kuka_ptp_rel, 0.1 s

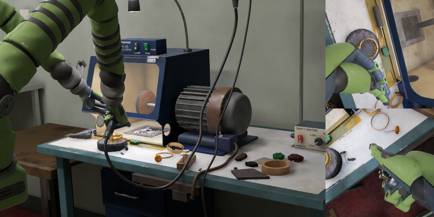R joints -12 50 -1 100 -9 13 81, 668 20 132, -4 79 -61, 55 -49 -68, 0, tips 72 113 91, 22 34 57, 5 35 55. L joints -7 52 -5 90 33 0 69, 822 70 177, 53 -77 -36, -30 -57 76, 0, tips 15 -33 146, 23 -44 143, 6 -43 143. Torso joints 492. Camera -623 -1242 565, 78 60 -20, 60 -80 -4

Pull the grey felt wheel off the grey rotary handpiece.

R: PTP_REL {A1 -0.01, A2 0.03, A3 -0.02, A4 -0.05, A5 0.07, A6 0.03, A7 -0.06}
L: PTP_REL {A1 0.65, A2 -0.01, A3 0.74, A4 0.06, A5 -0.46, A6 -0.20, A7 -0.38}
L: GRIP(0.5)
L: SET_thumb({thumb_x 0.1, thumb_y -2.0, thumb_z 0.1})
L: SET_index({index_x -0.2, index_y 1.3, index_z -1.2})
